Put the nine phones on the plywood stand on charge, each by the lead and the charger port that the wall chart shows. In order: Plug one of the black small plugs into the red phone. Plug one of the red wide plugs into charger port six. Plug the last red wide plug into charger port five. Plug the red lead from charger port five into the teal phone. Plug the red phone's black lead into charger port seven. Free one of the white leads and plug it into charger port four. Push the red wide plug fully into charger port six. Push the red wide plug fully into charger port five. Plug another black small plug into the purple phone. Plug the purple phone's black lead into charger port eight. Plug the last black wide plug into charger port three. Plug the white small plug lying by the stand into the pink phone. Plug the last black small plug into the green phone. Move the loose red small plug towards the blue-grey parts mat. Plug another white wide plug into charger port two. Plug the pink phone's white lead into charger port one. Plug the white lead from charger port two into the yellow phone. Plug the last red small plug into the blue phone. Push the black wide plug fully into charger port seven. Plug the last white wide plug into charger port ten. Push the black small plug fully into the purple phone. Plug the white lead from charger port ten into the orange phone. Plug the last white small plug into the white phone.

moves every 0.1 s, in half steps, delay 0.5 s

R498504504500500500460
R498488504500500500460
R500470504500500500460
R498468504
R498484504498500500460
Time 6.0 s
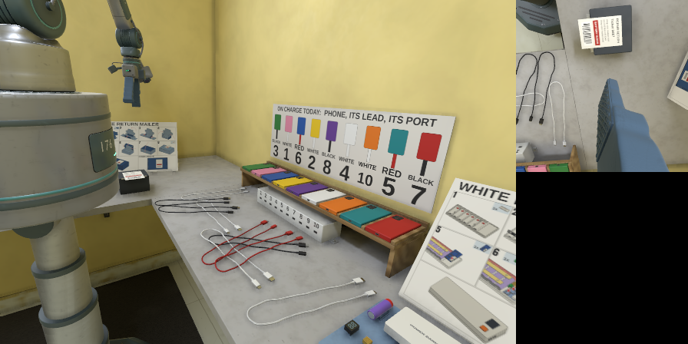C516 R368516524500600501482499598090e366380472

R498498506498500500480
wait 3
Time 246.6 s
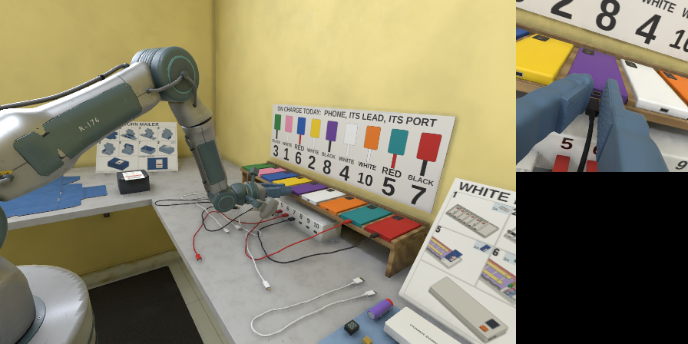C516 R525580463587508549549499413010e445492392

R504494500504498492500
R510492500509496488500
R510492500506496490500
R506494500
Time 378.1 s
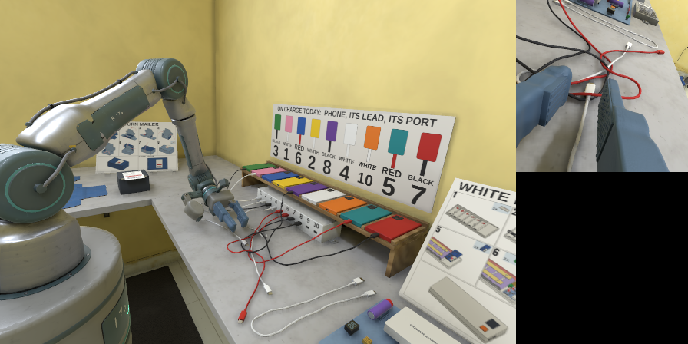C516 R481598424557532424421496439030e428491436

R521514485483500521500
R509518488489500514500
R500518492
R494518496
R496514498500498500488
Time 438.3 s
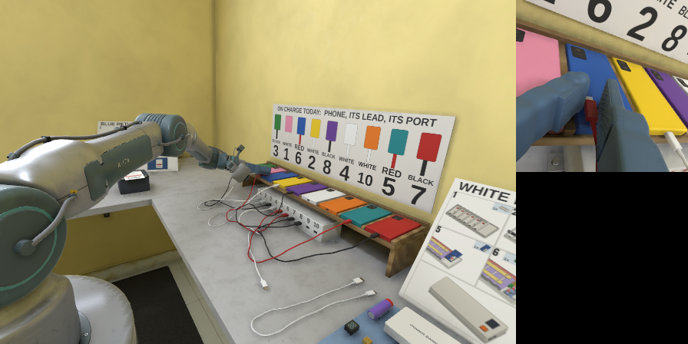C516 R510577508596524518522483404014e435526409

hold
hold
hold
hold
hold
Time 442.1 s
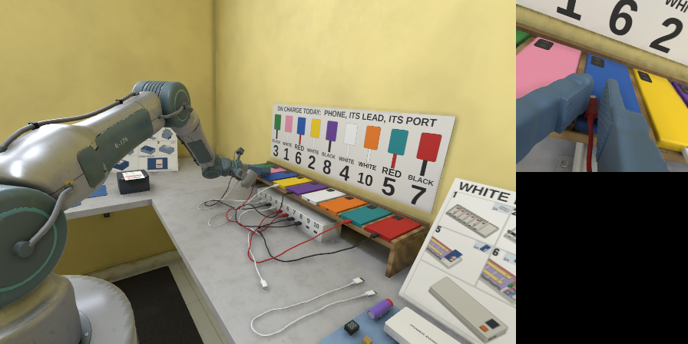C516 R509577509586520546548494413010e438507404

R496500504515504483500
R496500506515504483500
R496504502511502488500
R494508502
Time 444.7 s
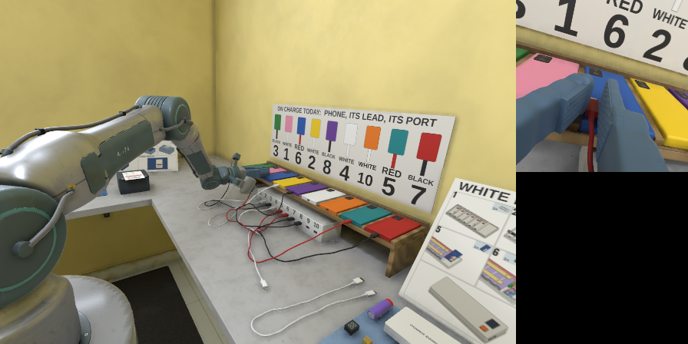C516 R508577509589503546546499411010e438515406

R485516469500494500500
R493518480
R498512490
R498504496
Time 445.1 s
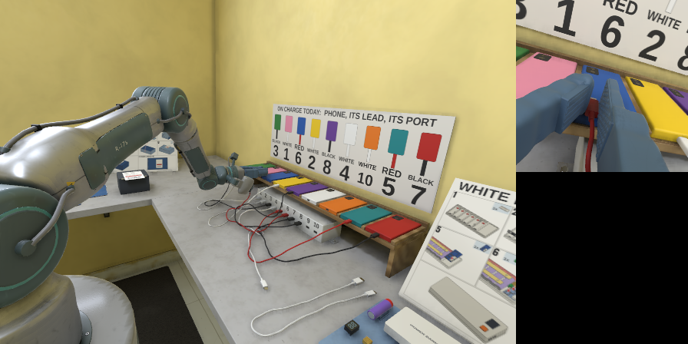C516 R505576504588503548548499412010e436509405

hold
hold
R506496500
R514494503498502498500
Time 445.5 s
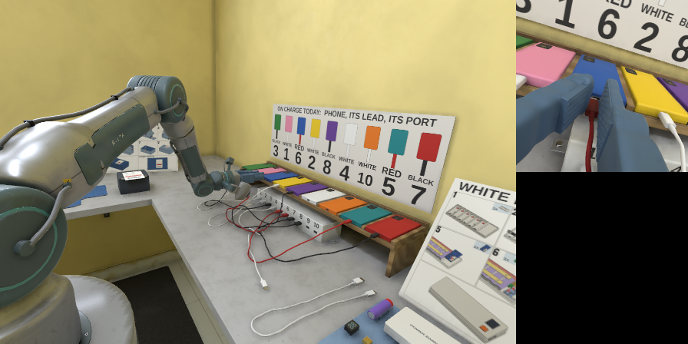C516 R502579498585503552552499415010e436505403

R514496503
R508496500
R504496500
R504496500
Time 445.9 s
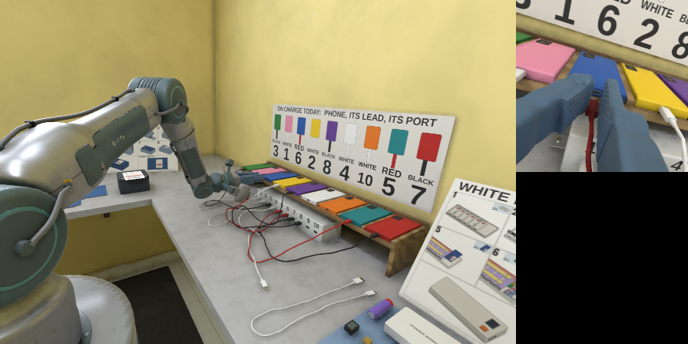C516 R502580498586503552552499414010e436505403

R504496500
R506496500
R506496502
R508496502
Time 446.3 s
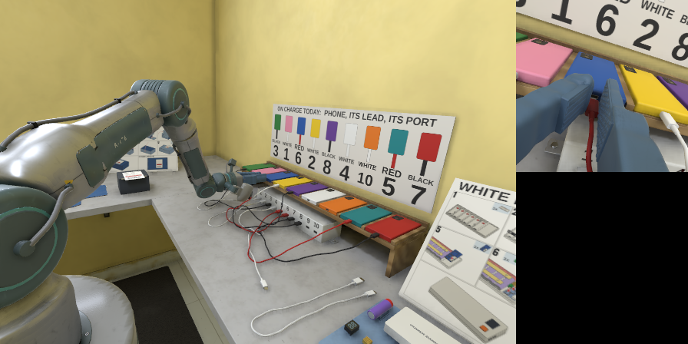C516 R505580498586503551551498414010e437507404

R510496504
R512496507
R512496505
R510496504
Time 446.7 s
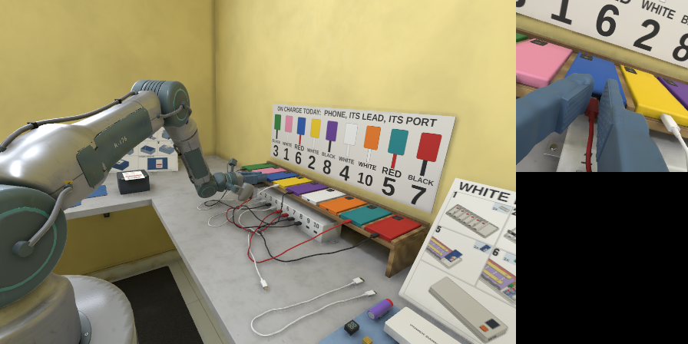C516 R505580499586503551551498414010e438507404

R508496502
hold
hold
R504496500502500500510
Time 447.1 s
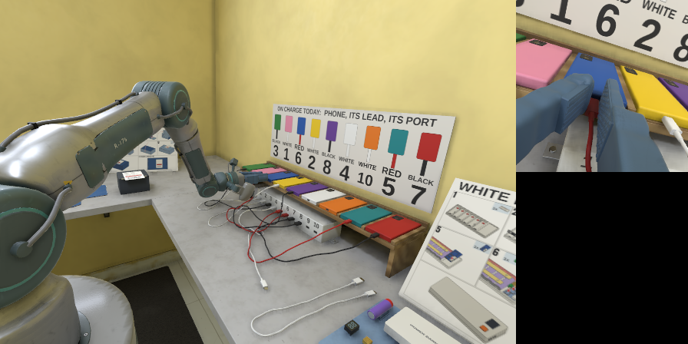C516 R506580500586503551551498414010e438508404

R502496496502500500504
R500496496
hold
R492492494
R486486489
R477470485
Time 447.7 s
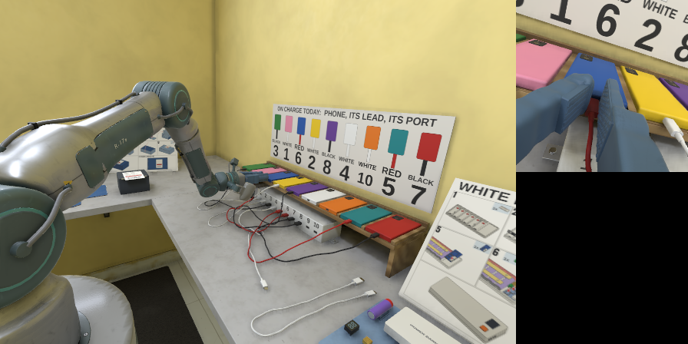C516 R506580500586503551551498414010e439508404

R471458483500500500516
R461460476
R451468468
R440464463
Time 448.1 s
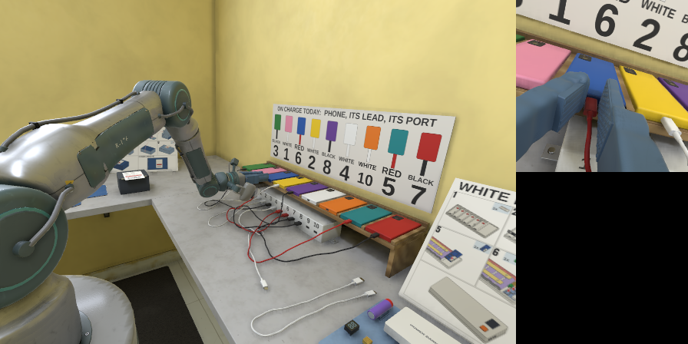C516 R506579499586503551551499414014e438507403

R440456461
R461466474
R487484487
hold
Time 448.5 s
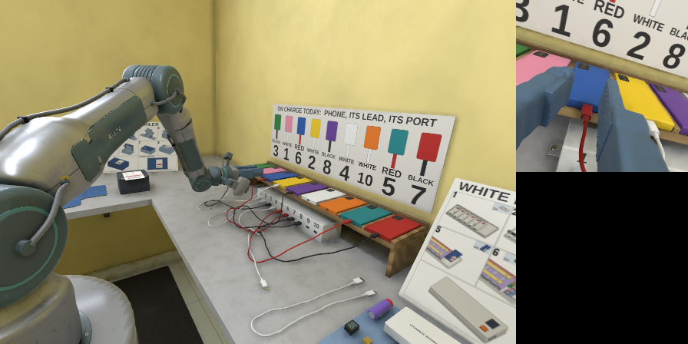C516 R500573495586503551552499414030e435499401

hold
B500499500
R496496498 B503492500
B509478500
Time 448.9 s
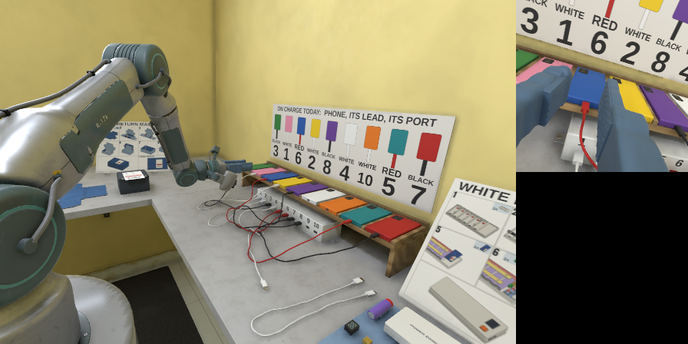C516 R490566489586503552552499414030e429490397

B515464500
B519453499
B520449499
B520450500
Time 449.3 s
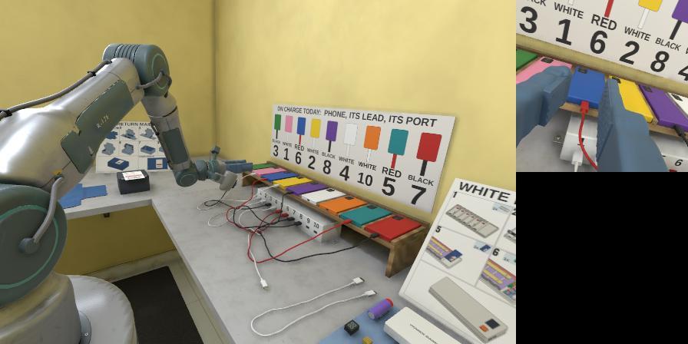C516 R490566489586503551551499414030e429490397

B517458500
B512470500
B506485499
hold
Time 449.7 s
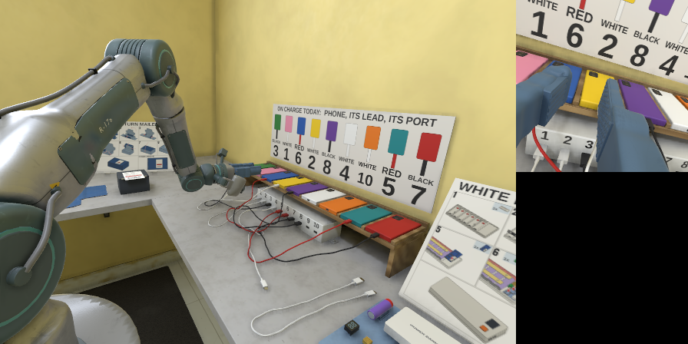C516 R500566474586503551551499414030e436489385

hold
hold
hold
hold
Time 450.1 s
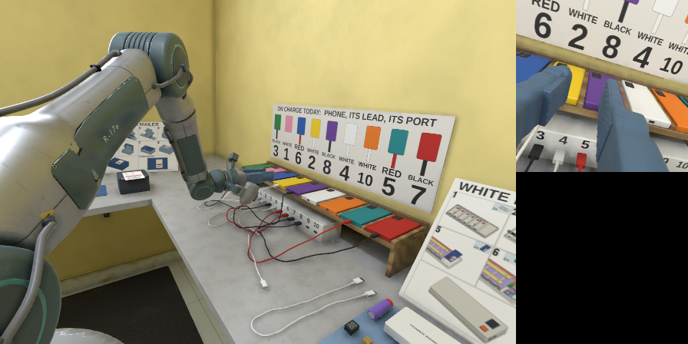C516 R509566460586503551551499414030e447490370

hold
hold
R500510464498496504483
R503526430494492508500
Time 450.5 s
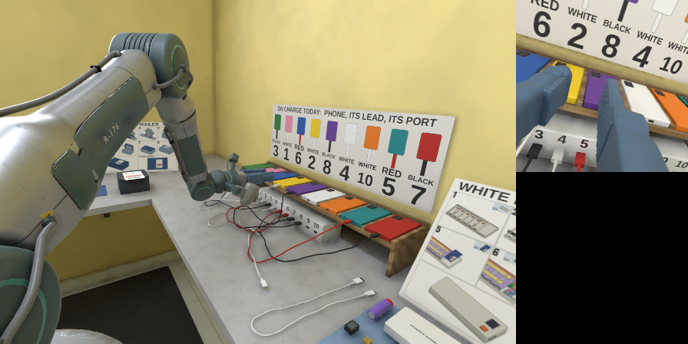C516 R509567461586503551551499414030e447490369

R504532410492488510500
R504534410492486510500
R504536410489486512500
R504536410489486512500
R504536410489488512500
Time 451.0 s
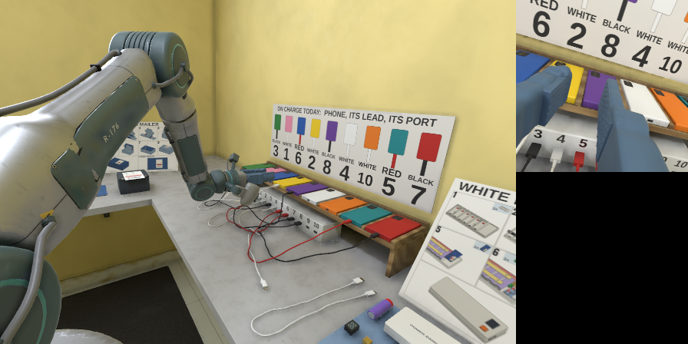C516 R509568459585504552552499414030e448489368

R506540414488488509500
R507548424488488509500
R511558438490488510500
R511558466492490508500
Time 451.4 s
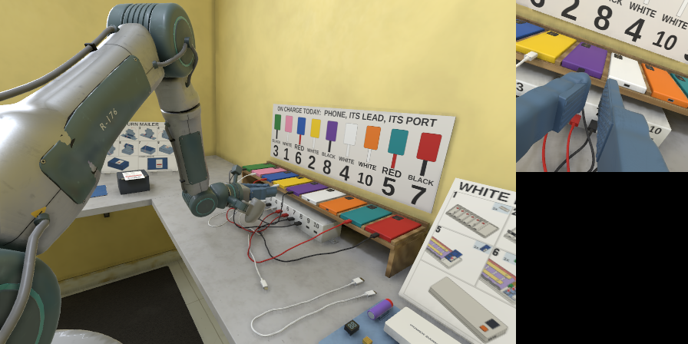C516 R510575440579514559560497420013e452480362

R512550493494494504500
R508528502
hold
hold
